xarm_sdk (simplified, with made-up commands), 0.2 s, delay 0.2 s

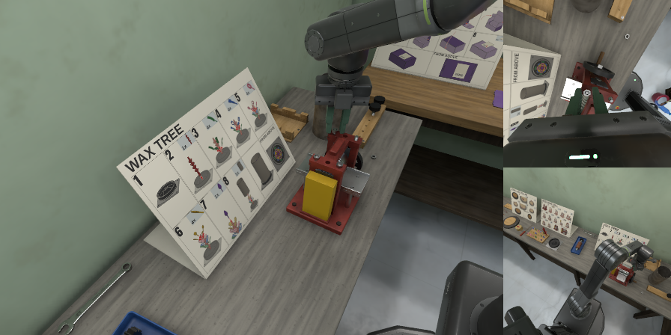R 495 -235 183, 0 0 -100, -90 -44 0, 20. Camera 326 355 626, 42 -59 -69, -84 -54 -5
arm.set_servo_cartesian([495.5, -234.7, 182.8, 179.8, 0.1, -64.1])
arm.set_gripper_position(155)

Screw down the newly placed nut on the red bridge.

arm.set_servo_cartesian([495.3, -234.9, 182.0, 179.8, 0.1, -70.6])
arm.set_gripper_position(47)
